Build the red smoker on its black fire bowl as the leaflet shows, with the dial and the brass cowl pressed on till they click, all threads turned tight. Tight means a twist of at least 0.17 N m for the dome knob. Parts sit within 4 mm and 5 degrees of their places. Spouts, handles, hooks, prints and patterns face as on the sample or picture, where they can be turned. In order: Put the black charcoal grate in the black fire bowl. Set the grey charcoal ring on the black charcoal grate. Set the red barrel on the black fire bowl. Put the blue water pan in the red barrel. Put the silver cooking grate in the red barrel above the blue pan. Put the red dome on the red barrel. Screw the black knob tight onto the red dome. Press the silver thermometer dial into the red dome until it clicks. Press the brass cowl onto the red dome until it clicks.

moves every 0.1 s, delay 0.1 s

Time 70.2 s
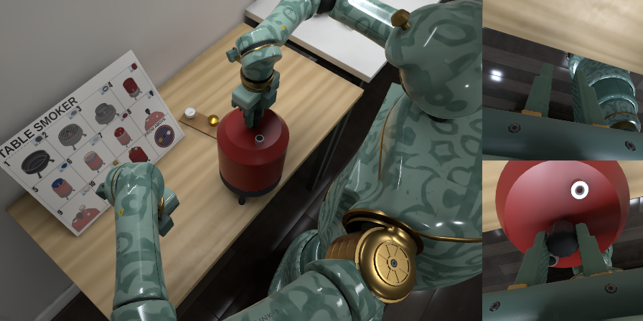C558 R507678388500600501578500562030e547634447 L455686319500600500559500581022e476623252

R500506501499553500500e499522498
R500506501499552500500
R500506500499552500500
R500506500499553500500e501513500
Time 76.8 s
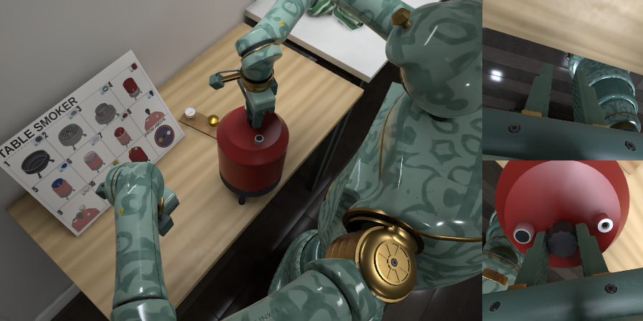C558 R506678388500600500476500597030e548622447 L455686319500600500559500581022e477623252

R501506500499553500500
R501506500499552500500
R501506500499552500500
R501506500499553500500
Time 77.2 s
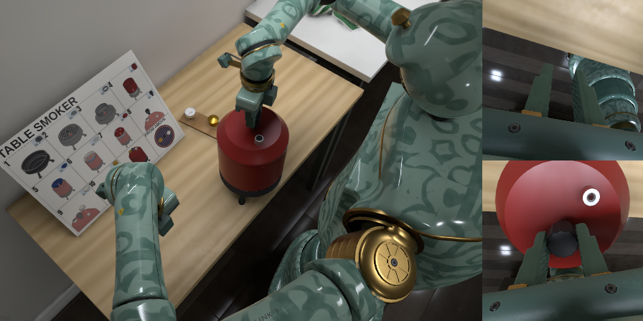C558 R506678388500600501550499586030e547627447 L455686319500600500559500581022e477623252

R501506500499553500500
R501506500499552500500
R501506500499552500500e499523500
R501506500499552501500
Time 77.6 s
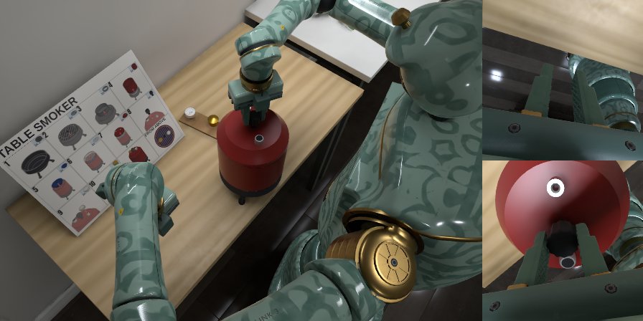C558 R506678388500600501599499517030e546634446 L455686319500600500559500581022e477623252

R501506500499553501500
R500506500499553501500
R500506500499552501500
R500506500499552501500
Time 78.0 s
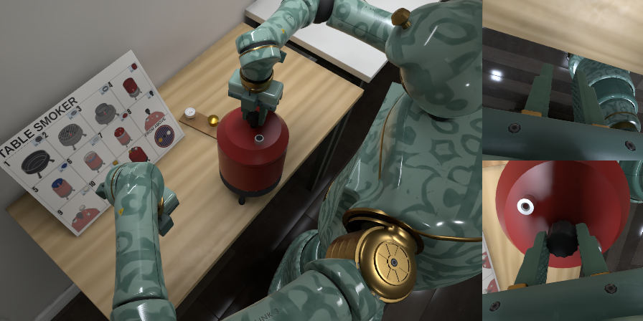C558 R506678388500600501587500451030e546639446 L455686319500600500559500581022e477623252

R500506500499549501500
R500506500499531501500
hold
R501506500500502500500
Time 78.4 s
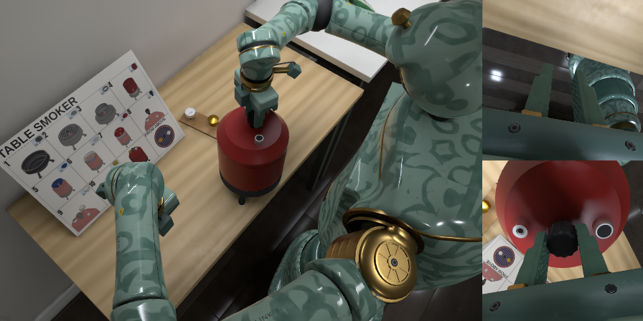C558 R506678388500600500548500412030e546644445 L455686319500600500559500581022e477623252

R501506500500501500500
hold
hold
R500503500
R500500500500500500512
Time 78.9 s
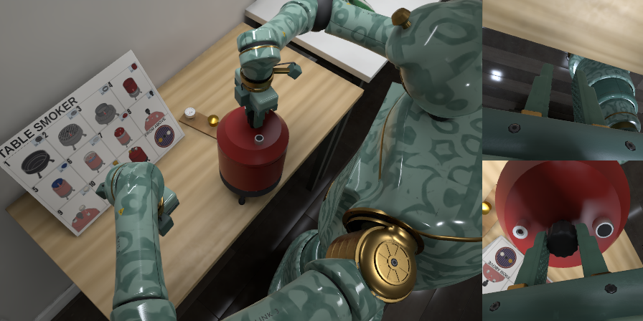C558 R506678388500600500547500412030e545644445 L455686319500600500559500581022e476623252

hold
hold
hold
R501499500500496500500
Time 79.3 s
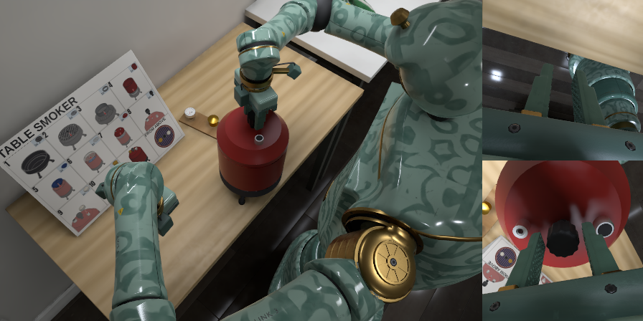C558 R506678388500600500547500412042e545644445 L455686319500600500559500581022e477623252

R500499500500477500500
R500499500500457500500
R501500500500448500500
R501500500500446501500
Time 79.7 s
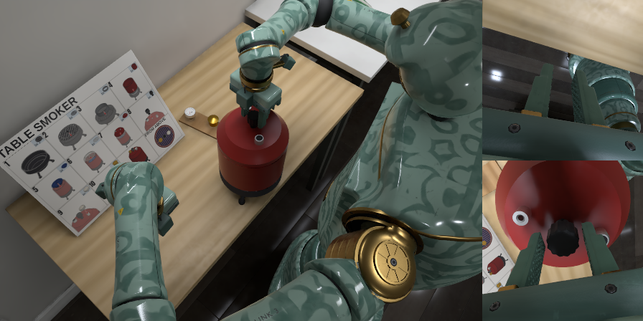C558 R506678388500600500585500448042e546639446 L455686319500600500559500581022e477623252

R500499500500446501500e502489503
R500499500500445500500
R500500500501445500500
R501500499500446500500
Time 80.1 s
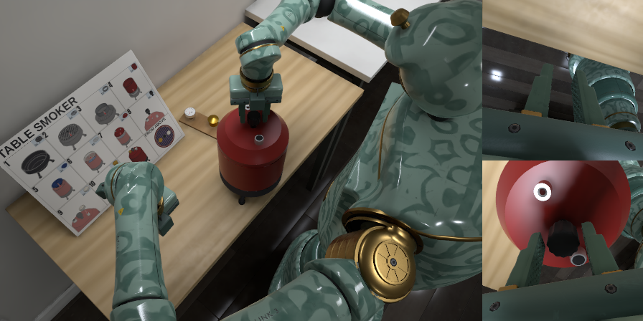C558 R506678388500600500596500527042e547633447 L455686319500600500559500581022e477623252

R501499499500446500500
R500499500500446501500
R500500500500446501500
R501500500500445500500
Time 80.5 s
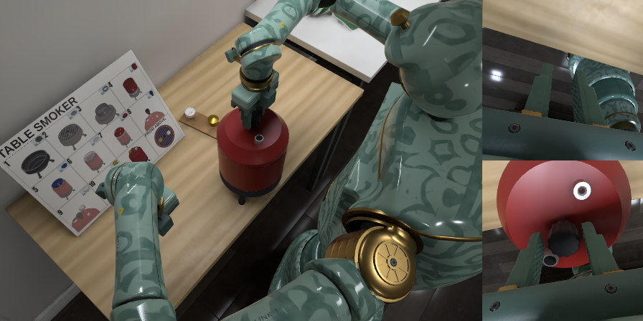C558 R506678388500600500547500588042e548627447 L455686319500600500559500581022e477623252

R501499500500446500500
R500499500500446501500
R500500500500445501500e501492499
R501500500501445500500
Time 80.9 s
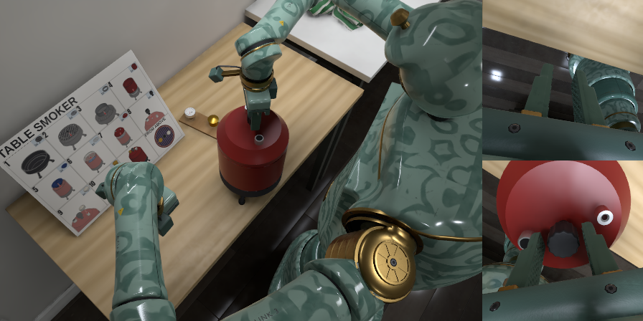C558 R506678388500600500477500597042e548623447 L455686319500600500559500581022e477623252

R501499500501446500500
R500499499500449500500
R500499500500468500500
R501500500500489500500
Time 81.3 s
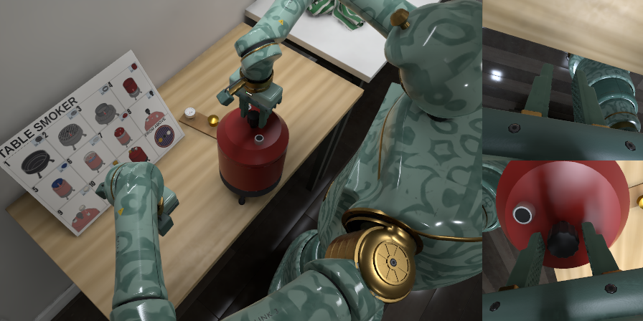C558 R506678388500600500415500553042e549618446 L455686319500600500559500581022e477623252

hold
R500500500500500500460
R500499500500500500460
R500499500500501500466
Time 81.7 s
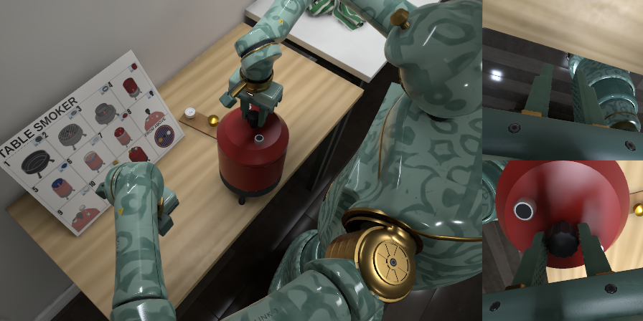C558 R506678388500600500414500552030e549618446 L455686319500600500559500581022e476623252

hold
R501500500500501500500
R501503500500508500500
R501505500500518500500
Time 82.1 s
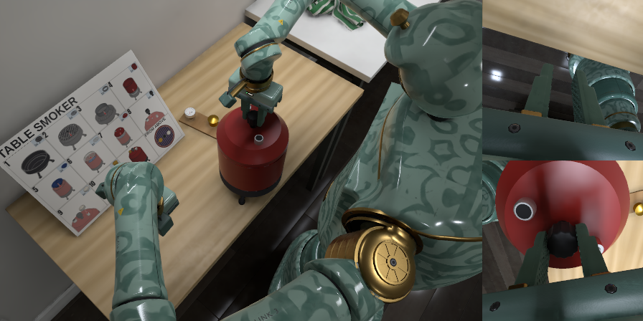C558 R506678388500600500417500556030e549619446 L455686319500600500559500581022e477623252

R501506500499533500500
R501506500499546500500
R501506500499551500500
R501506500499553500500e498518502
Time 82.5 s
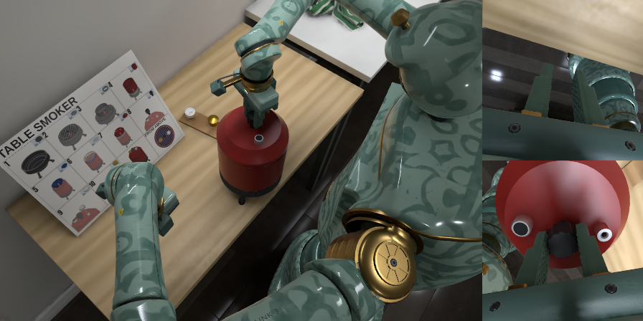C558 R506678388500600500455500589030e548621446 L455686319500600500559500581022e476623252

R501506499499553500500e498519502
R501506499499553500500e498517501
R501506499499552500500e499517502
R501506499499553500500e500518503
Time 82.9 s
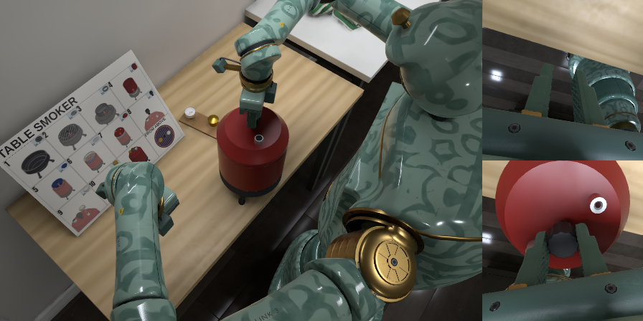C558 R506678388500600501540499592030e547627447 L455686319500600500559500581022e476623252

R501506499499553500500e498519500
R501506499499553500500
R501506499499553500500
R501506499499553501500
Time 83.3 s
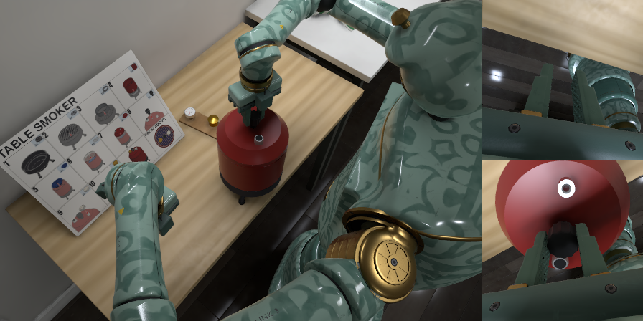C558 R506678388500600501589499545030e547631447 L455686319500600500559500581022e477623252

R501506499499553501500
R500506499499552501500
R500506499499552501500
R500506499499553501500
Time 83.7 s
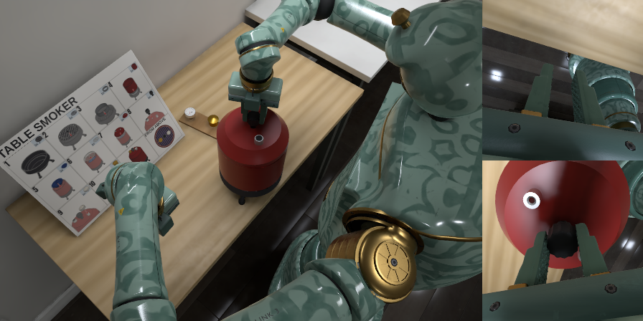C558 R506678388501600501592500461030e546638446 L455686319500600500559500581022e477623252

R500506499499553501500
R500506499499549501500
R500506500499531501500
R500506500500512501500
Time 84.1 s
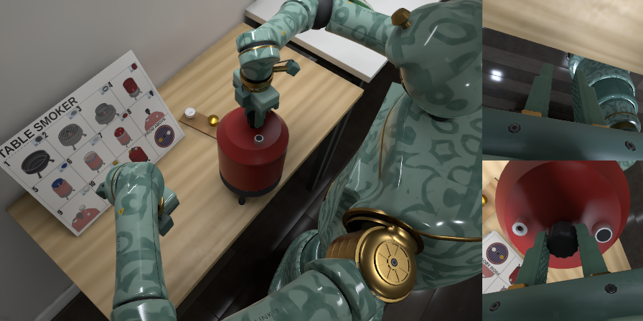C558 R507678388501600500549500413030e546643445 L455686319500600500559500581022e477623252

hold
hold
R499503500
R499500499500500501512
hold
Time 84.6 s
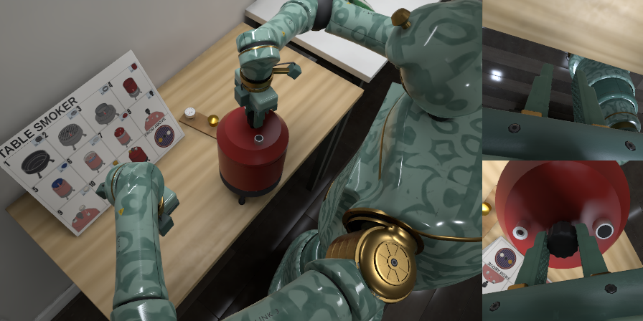C558 R506678388500600500547500412038e545643445 L455686319500600500559500581022e477623252

hold
hold
R501499500500496500500
R500499500500477500500
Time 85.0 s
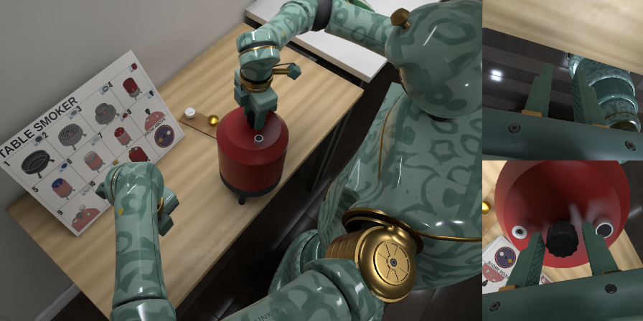C558 R506678387500600500549500413042e545643445 L455686319500600500559500581022e477623252

R500500500500456500500e501492502
R501500500500446500500
R501499500500444501500
R500499500500445501500
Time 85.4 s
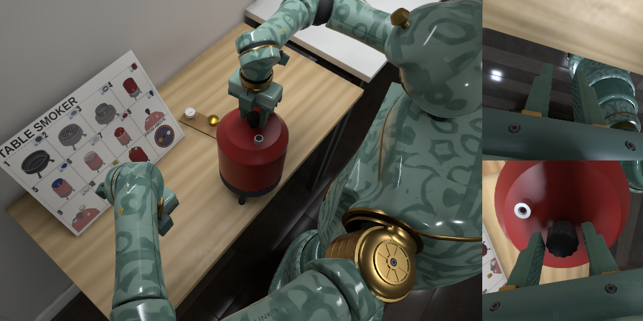C558 R506678388500600500595500468042e546638446 L455686319500600500559500581022e477623252

R500500500500444500500
R500500500501444500500
R501499500500445500500
R501499500500445500500
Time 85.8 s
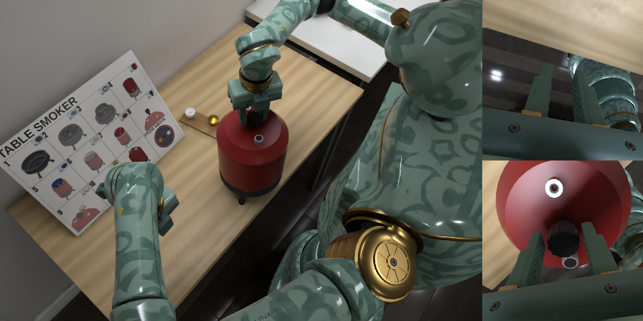C558 R506678388500600500592500540042e547633447 L455686319500600500559500581022e477623252

R501500500500444501500
R500500500500445501500
R500499500500445500500e502491501
R500499500500444500500
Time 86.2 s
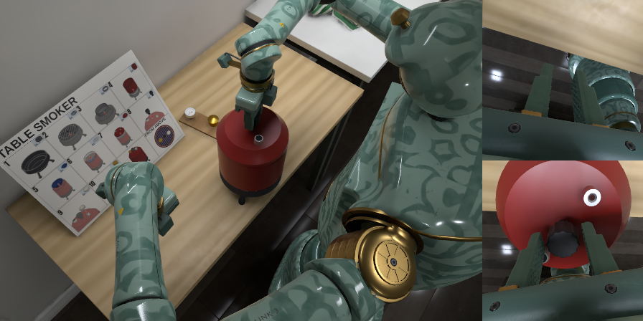C558 R506678388500600500522500597042e548626447 L455686319500600500559500581022e476623252

R501499500500444501500
R501500500500445501500
R501500500501445501500
R500499499501444500500
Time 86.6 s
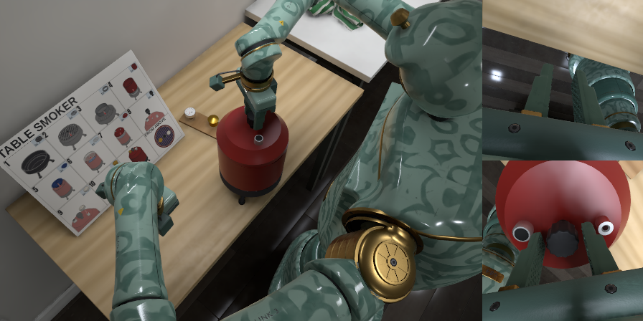C558 R506678388500600500452500588042e548622447 L455686319500600500559500581022e477623252

R500499499500448500500
R500499500500467500500
R501500500500488500500
R501500500
